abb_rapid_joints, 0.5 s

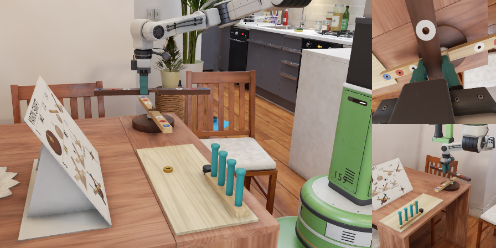R joints 92 77 -103 107 74 -81 31, 696 -354 154, 0 0 -100, -22 -98 0, 32. Torso joints 466. Base. Camera 1037 975 485, -34 -88 -32, -93 36 2
MoveAbsJ [91.6,77.3,-103.2,107.4,73.8,-81.4,31.2], vmax, fine, tool0;
g_MoveTo 31.6;
Set_torso [465.7];
Set_base [0.0,0.0,0.0];

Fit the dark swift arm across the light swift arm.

MoveAbsJ [91.3,75.5,-106.6,102.5,71.8,-77.5,18.6], vmax, fine, tool0;
g_MoveTo 22.9;
Set_base [0.1,-0.2,0.0];
